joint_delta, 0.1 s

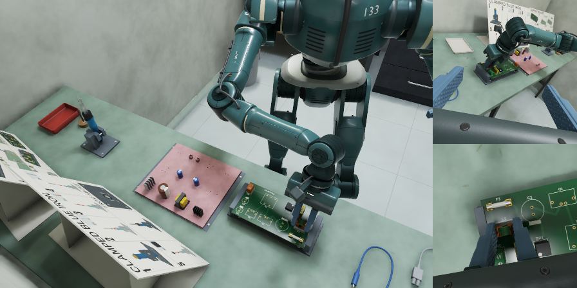R joints 69 14 -73 78 -133 93 77, 575 -63 842, 33 -13 -93, -34 -94 1, 23. L joints 19 28 20 118 -82 91 -29, 423 218 1039, 37 -90 -24, -91 -40 10, 110. Torso joints 335. Base. Camera 970 -136 1562, -64 -19 -74, -20 98 -8

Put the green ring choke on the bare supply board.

R504500502502504505498477 L500500500501500500500500 B500500500
